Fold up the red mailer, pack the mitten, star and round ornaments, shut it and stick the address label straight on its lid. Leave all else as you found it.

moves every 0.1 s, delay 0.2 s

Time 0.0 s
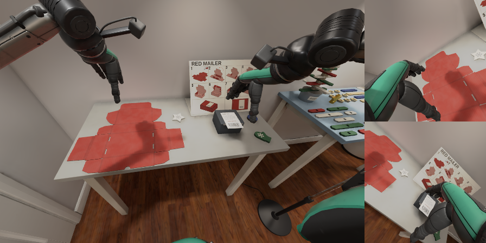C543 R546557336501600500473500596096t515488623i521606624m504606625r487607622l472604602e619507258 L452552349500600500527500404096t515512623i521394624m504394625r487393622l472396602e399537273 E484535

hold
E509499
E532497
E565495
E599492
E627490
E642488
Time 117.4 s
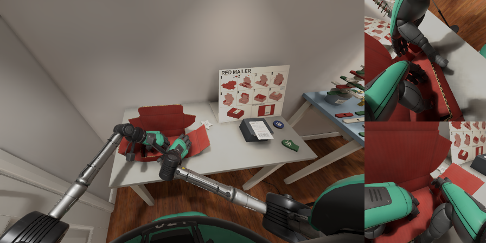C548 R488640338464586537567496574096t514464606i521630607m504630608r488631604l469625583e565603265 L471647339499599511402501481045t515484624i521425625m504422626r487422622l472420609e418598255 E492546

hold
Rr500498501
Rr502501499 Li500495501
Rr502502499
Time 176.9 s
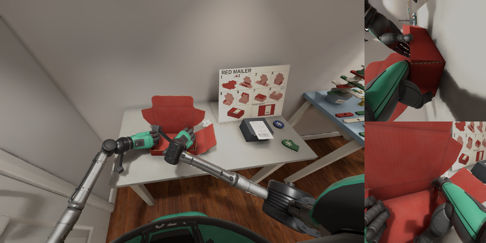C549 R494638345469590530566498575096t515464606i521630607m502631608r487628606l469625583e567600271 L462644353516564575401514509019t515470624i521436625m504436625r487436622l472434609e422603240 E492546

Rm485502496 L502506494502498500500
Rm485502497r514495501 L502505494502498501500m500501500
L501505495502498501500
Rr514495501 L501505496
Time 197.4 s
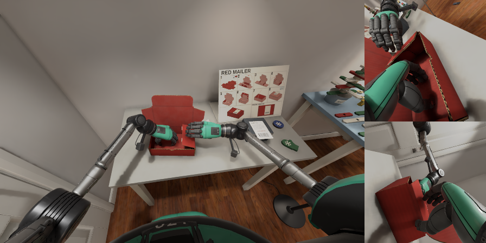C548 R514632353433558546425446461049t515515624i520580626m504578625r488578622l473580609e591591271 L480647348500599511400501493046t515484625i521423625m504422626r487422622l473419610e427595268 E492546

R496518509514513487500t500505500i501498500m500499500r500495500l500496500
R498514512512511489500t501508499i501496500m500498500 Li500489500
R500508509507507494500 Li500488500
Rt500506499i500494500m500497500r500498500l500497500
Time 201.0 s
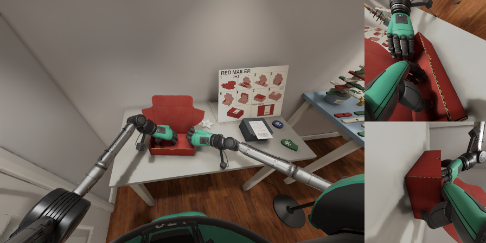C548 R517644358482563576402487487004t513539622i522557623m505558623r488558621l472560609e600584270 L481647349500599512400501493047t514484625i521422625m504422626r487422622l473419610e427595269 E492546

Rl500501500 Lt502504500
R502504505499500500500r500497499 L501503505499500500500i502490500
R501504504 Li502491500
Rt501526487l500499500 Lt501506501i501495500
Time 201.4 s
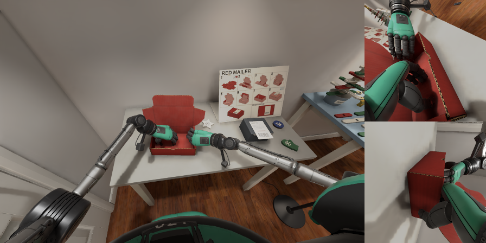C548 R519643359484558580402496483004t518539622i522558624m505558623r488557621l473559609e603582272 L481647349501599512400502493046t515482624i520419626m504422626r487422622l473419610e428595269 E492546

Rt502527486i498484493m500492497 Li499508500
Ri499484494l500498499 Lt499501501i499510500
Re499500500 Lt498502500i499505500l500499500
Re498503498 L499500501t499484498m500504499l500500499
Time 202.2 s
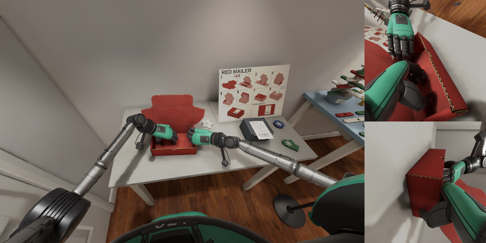C549 R518643358484560578401495484003t517540622i522558624m504558624r488558622l473557608e602582269 L481647348501599511400502493027t516468622i520423625m504428624r487422622l473420609e427595267 E492546

R498503498t502518492i499491496m500495498r500497499 L499501499t500500501i500507498m500500501
R498500498t500503499i500498500m500499500r500499500 L498503499t499514506i500496501m500495501r500499500l500499500
R499497497t500499500i500501500m500501500r500501500l500501500 L498504499t498528509i500485503m500490502r500497500l500497500
R501494498t500499500i500501500m500502500r500502500l500502500 Lt498535508i501482503m500488502
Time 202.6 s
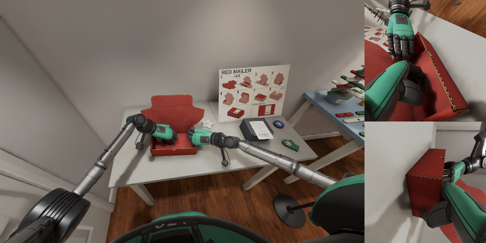C549 R518643358483560578402495483004t517539622i522559624m504558624r487558622l473557608e601582269 L481647348501599511400502493000t518450615i520439622m504432623r487422622l473420609e427595267 E492546

R501492499t500499500i500502500m500502500r500503500l500503500 L500503499i501483502
R501490500t500499500i500502500m500503500r500503500l500503500 Lt499516501i501486501
R500486500t499491500i500508500m500507500r500509500l500509501 Lt500513500i500491500
R500477500t498484501i500516500m500513500r500512500l500512501 L498505500t500512501
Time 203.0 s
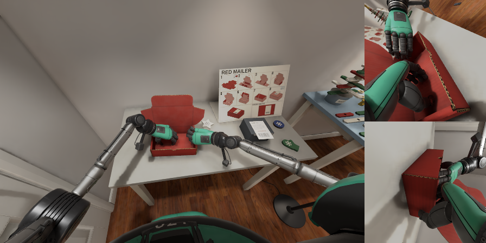C549 R518640358483560579402495483009t517537623i522561625m504561625r487561622l473560608e603581269 L481647348501599512400502493044t515480624i521420625m504420625r487419622l473417609e427595266 E492546

R500470500t499480501i499518500m500515500r500516500l499515501 L499506500t500510501i500496500
R500467500t499485501i499511500m500512500l499515500 Li500501500
R500467500m500507501r500508500 Lt500508500i500504500
R500467500t500496501 L497507499i500505500
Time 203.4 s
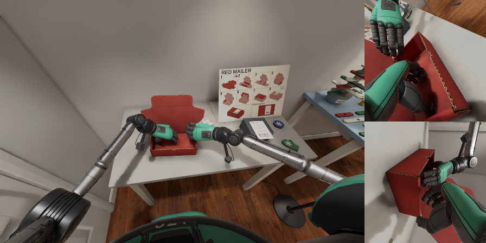C549 R518630357483559579402495483043t516519624i522578625m504575625r487576622l473575610e605579268 L481647348501599512400502493055t515487624i521414625m504419625r487419622l473417609e427595267 E492546

R503470498496503501500 L498503499t500506500i500501500
R512480494486512503500t500499500 L501492499t501497500i500502500m500501500
R521490491478520505500 L503478499t501489499i500504500m500502499
R525493489474523506500 L504463498t501482498i500507500m500504499
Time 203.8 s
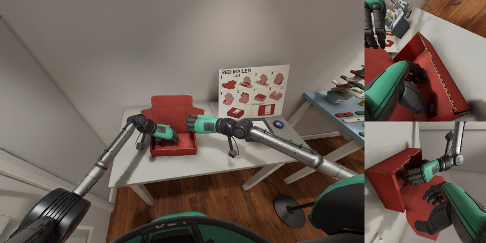C549 R519617356485562577401493486052t515513625i521580625m504580626r487581622l472583609e608575267 L481647348501599511400501493058t514491624i521417625m504419625r487419622l473417609e427595267 E492546

R526493488473524506500 L502457496t500502500i500501500m500499500
R526494488473524506500 L502455496
R526495489473524506500 L501455497
R526495490473523506500 L501456497
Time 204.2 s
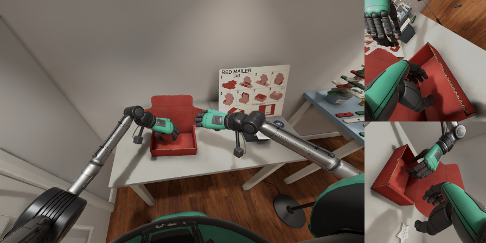C549 R530615350499585552404486522052t515513624i521580625m504580626r487581622l472583609e611574262 L482632347501599512400502493045t515481624i521421625m504421625r487419622l473417609e425594267 E492546

R522495492477519505500 L500462497
R513497495487511503500 L500479497
hold
L500500500
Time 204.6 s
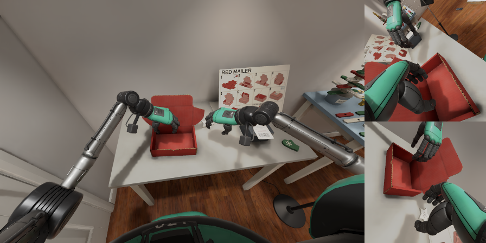C549 R539614345502598520416491553052t515513624i521580625m504580626r487581622l472583609e614571261 L482616345501599512400502493053t515487624i521420625m504419625r487419622l473417609e423592269 E492546

R499500500500500499500
hold
hold
hold
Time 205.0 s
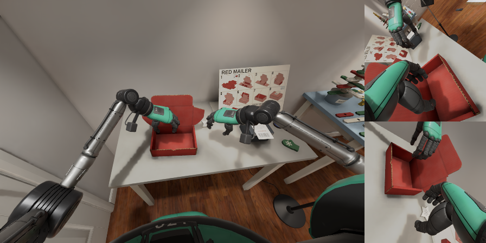C549 R540614345502598519417492554052t515513624i521580625m504580626r487581622l472583609e614570261 L482615345501599512400502493053t515487624i521420625m504419625r487419622l473417609e423591270 E492546

hold
R501499499 L501500499
R502499498 L501499499
hold
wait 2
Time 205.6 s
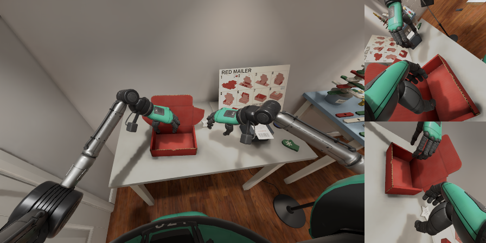C549 R540613344503598519416492554052t515513624i521580625m504580626r487581622l472583609e615570260 L482615345501599511400502493053t515487624i521420625m504419625r487419622l473417609e423591270 E492546

hold
Rt500497501i500505501m500502500
Rt500489501i500513502m500509501r500505500l500502500
Rt500481500i500521500m500518501r500514501l500509498
Rt500480498i500519498m500522500r500517500l500515496
Rt500486498m500517499r500517499l500516495
Rr500511499
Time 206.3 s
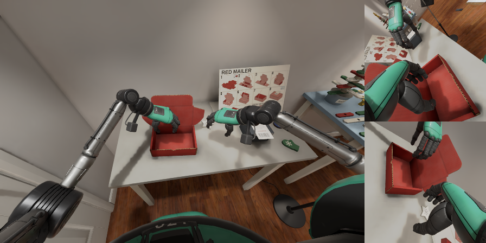C549 R540613344503598519416492554075t515502625i522594627m504590627r487587623l472586609e615569260 L482615345501599512400502493053t515487624i521420625m504419625r487419622l473417609e423591270 E492546

R500500499m500503499r500508499l500506497
Rt500499500l500503498
B501498499
R500499500 B502490499
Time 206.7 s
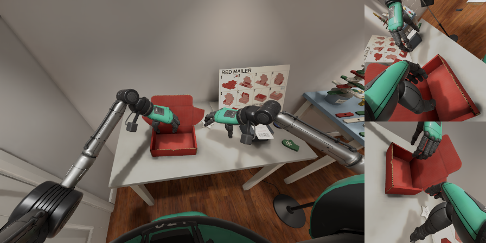C549 R540613344503598519416492554096t515488623i522605624m504606626r487605622l472602604e615569260 L482615345501599512400502493053t515487624i521420625m504419625r487419622l473417609e423591270 E492546

B503477500
B504466501
B504464500
B503472500
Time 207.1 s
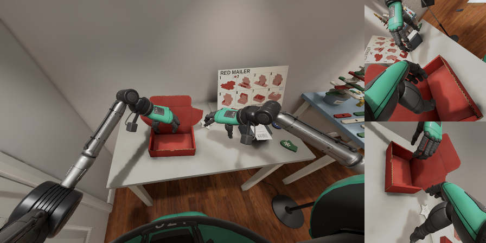C549 R541613344503598519416492554096t515488623i522605624m504607625r487607621l473601604e617569261 L483615345502599512400502493053t515487624i521420625m504419625r487419622l473417609e425591270 E492546

B501486500
L493499498
hold
hold
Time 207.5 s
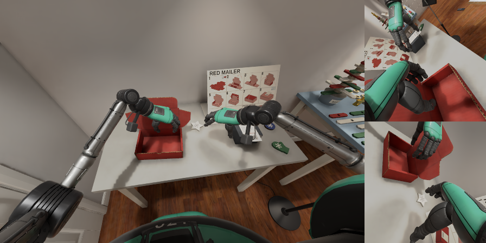C549 R539614344502598519417491554096t515488623i522605624m504607625r487607621l473601604e612569259 L482615345500599511400501493053t515487624i521420625m504419625r487419622l473417609e420591269 E492546

hold
hold
hold
hold
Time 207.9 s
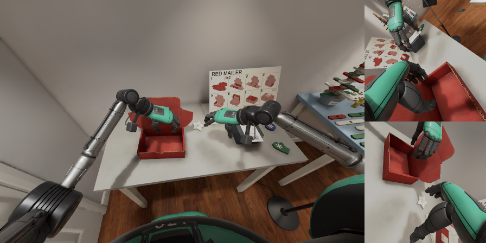C549 R540613344503598519416492554096t515488623i522605624m504607625r487607621l473601604e615569260 L483615345501599512400502493053t515487624i521420625m504419625r487419622l473417609e423591270 E492546

hold
hold
hold
R530504501499515502500t500507502i499495501m500495500r500495500l499496502 L485498494500493499500
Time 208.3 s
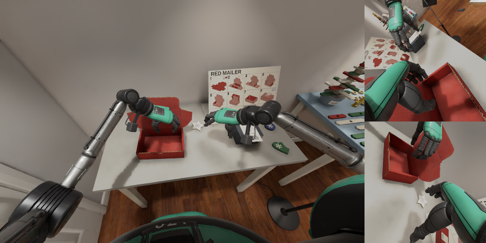C549 R540613344503598519416492554096t515488623i522605624m504607625r487607621l473601604e615569260 L483615345501599512400502493053t515487624i521420625m504419625r487419622l473417609e423591270 E492546

R557508500497530504500 L469496487500486497500
R566509498497535505500t500507501i500495500m500495500r500495500 L461495483500484496500
R561507499497534505500i500496500m500495500r500495500 L463495484500485496500
R563508500497534504500i500497500m500495500r500495500 L462496485499484496500
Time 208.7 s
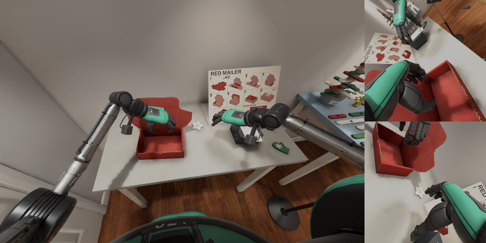C549 R551615344503599517429491570094t515492624i521601625m504603625r487603621l472596606e619563254 L476614343501599512401503483053t515487624i521419625m504419625r487419622l473417609e418593264 E492546

R569510501497537504500 L461497485499483496500
R574511500496539504500 L459496484499482496500e485504463
R575510500496540504500t500498499i500499500 L458496483499482497500e488502463
R574510500496540504500t500503501i500496500m500498500 L458496483499482497500e489500463
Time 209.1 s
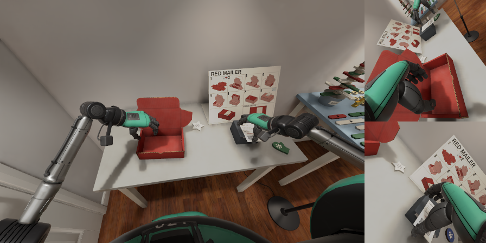C549 R577618344502599512470489595085t515497625i521597625m504597625r487597621l472595607e619564239 L461613337505599512408509461053t515487624i521419625m504419625r487419622l473417609e409595251 E492546

R574511500496540504500t500501500i500499500m500499500 L458495484499482496500e490498464
R572513500497539505500i500501500 L458496484499482496500e493498465
R570515500497538504500m500501500 L458496484499482496500e496498466
R556524499497531503500 L458496484499482497500e500498468
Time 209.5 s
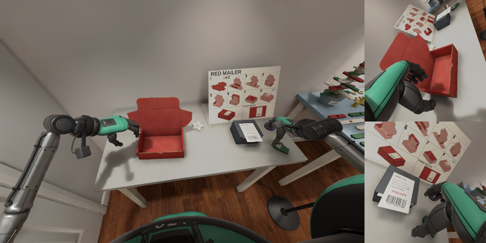C549 R607622344500600506526494597082t515498625i521594625m504596625r487597621l472595607e614573233 L443611330507599513422514439053t515487624i521419625m504419625r487419622l473417609e405596235 E492546

R533536499498519502500 L458496484500482497500e503499470
R513535499499508500500 L467496487500486497500
R503520500 L483499493
L495499499
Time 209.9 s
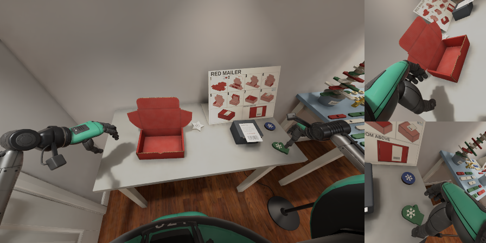C549 R629631343495600503563500578084t515497625i521596625m504597625r487597621l472595607e611578236 L426609323509599515441517421053t515487624i521419625m504419625r487419622l473417609e404595221 E492546

R500501501
R500501500
R501509499t500504500i500496500m500496500r500496500l500499500
R502525499t500509501i500495501m500497500
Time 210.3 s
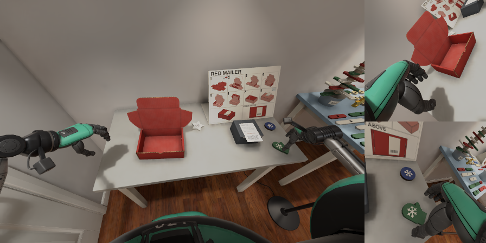C549 R630636343496600503564500577084t515497625i521596625m504597625r487597621l472595607e610579237 L421609322510598515446518417053t515487624i521419625m504419625r487419622l473417609e404595218 E492546

R501533499t500501500i500499500m500498500r500498500
R500527500t500505500i500497500m500498500r500499500
R500515500t500516500i500491500m500495500
Rt500501500i501500500m500499500
